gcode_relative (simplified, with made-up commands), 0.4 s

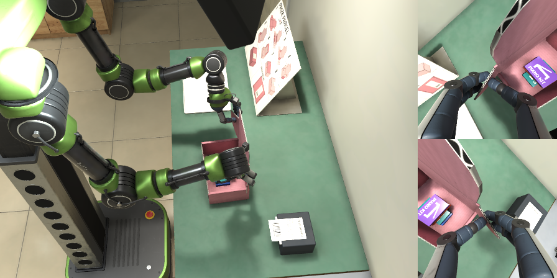R 583 -127 184, 46 13 -88, 69 -67 27, 0, tips 0 -10 143, 12 3 144, -12 12 146. L 566 132 185, 47 -7 -88, -60 -76 -26, 0, tips 0 9 143, 12 -3 144, -12 -13 146. Base. Camera 448 -878 1434, 1 59 -80, 100 -6 -3

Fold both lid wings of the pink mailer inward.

T1 G91 G1 X-22.3 Y14.0 Z-2.3 A10.5 B2.5 C-23.1 S0.0
T1 M100 (index) 0.0 -1.7 -0.8
T1 M100 (middle) 0.0 -1.6 -0.6
T2 G91 G1 X-20.0 Y-16.4 Z-2.3 A-10.9 B1.2 C23.3 S0.0
T2 M100 (index) 0.0 2.3 -1.4
